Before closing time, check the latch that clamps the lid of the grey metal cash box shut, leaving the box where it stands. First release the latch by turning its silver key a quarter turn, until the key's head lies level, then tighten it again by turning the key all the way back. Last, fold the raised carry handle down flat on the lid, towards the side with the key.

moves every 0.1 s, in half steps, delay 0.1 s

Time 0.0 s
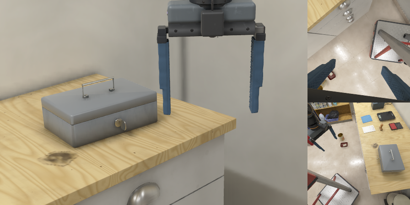C520 R519575445499600499600501496128e612456463

hold
R482504516496496507500
R454510542491492519500
R439514564489486530500
R439516574491480537500
R443514584498476547500
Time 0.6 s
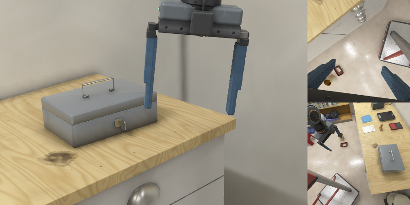C520 R509577455484598492598517504128e613455466

R448516590508472553500
R463512583517476547500
R476510562520484532500
R485506543519488520500
R486506539518490516500
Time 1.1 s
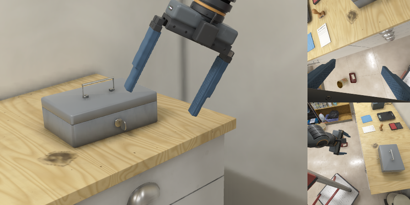C520 R499580475450587495583549527128e618454471

R486506536516492518500
R486506533516490518500
R487510545522490517500
R487520574541488518500
R484528596558484520500
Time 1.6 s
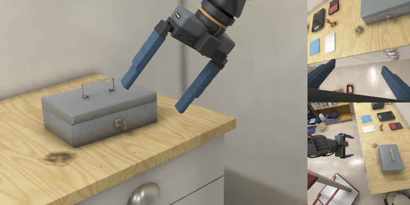C520 R495583487438578506572554545128e616455472

R482534597564486512500
R485538594565490505500
R488544591565494497500
R483552584559496491500
R477560573549498488500
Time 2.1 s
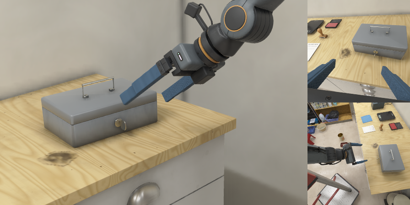C520 R491593512432562539562520576128e600460475

R472568561532502488500
R475560542515504492500
R485532519506502497500
hold
hold
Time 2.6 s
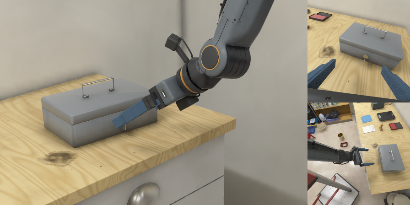C520 R486606524437557552563500577128e580471478

R500502500
R495514512501502501460
R482538538506506508460
R473552554511510512460
R471548550512512514460
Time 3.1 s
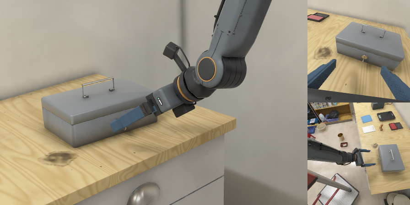C520 R483611529436554556566500575113e575475480

R475532539512516514460
R475524534512520514460
R480516528512522511460
R488512519507520507476
R493504510504516504500
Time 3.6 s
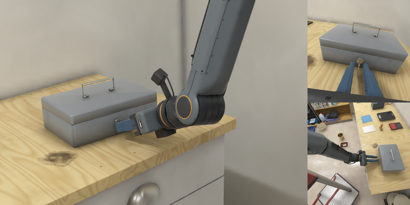C520 R477619539442540571578500563020e559491482

hold
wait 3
R500500500500500500497
hold
hold
hold
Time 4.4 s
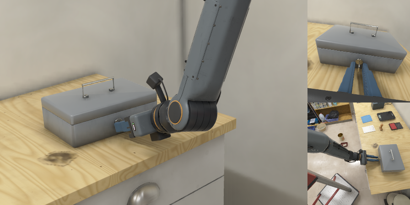C520 R477619540446539574581500559020e556494480

hold
R500500500500500500497
hold
R501500501500500500497
hold
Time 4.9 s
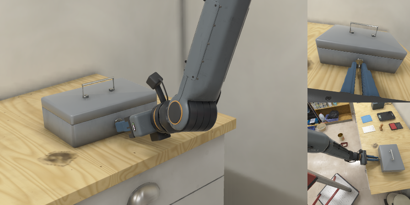C520 R477619540446539574581500559014e556494480

R500500500500500500497
hold
R501500499500500500497
hold
hold
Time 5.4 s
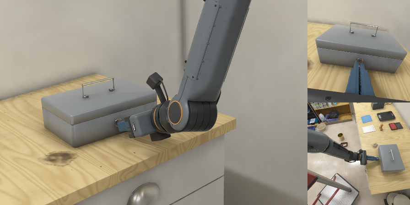C520 R477619540446539574581500559002e556494480

R500498500493504507500
R500498500479514527500
R500498500464526549507
R501498501454536563500
R503498503447542571507
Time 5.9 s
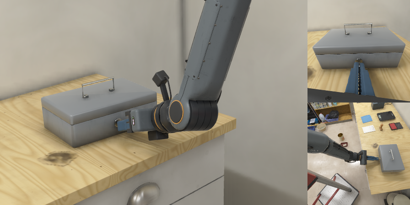C520 R476619539444539573583524550003e556494481

R503498503443544575507
R503498503443544575507
R503500500446542572507
R503500500449538565507
R501500499456532555500
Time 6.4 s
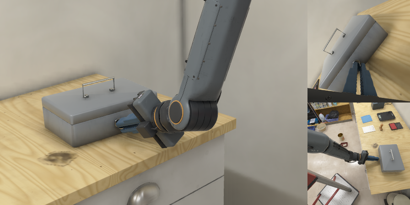C520 R476619540445538574551586493009e556494481

R503500500469522540507
R501500499487510518500
hold
R500500500497502500500
hold
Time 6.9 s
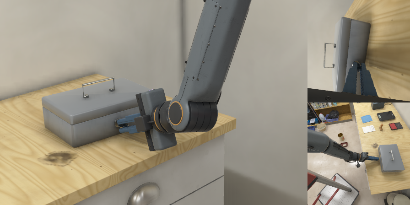C520 R477619540445538575520592468009e556495480

hold
R500500500513488480500
R500500500530478457500
R500500500542468441500
R500500500550462430500
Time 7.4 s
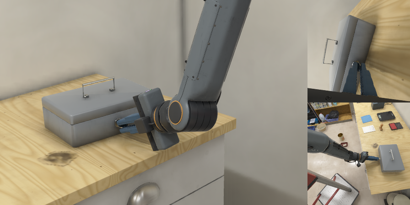C520 R477619540446539575536591480009e556494480

R501500501554460425500
R500500503554460425507
R500500503554460425500
R499502501554462428507
R500502500548468438500
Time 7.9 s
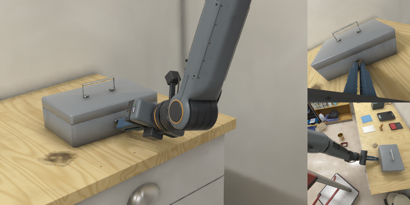C520 R477619540445539574582542539005e557494481

R501502501537474450507
R501500501521486471500
R501500501507496490507
R500500500501500499507
R500500500501498499500
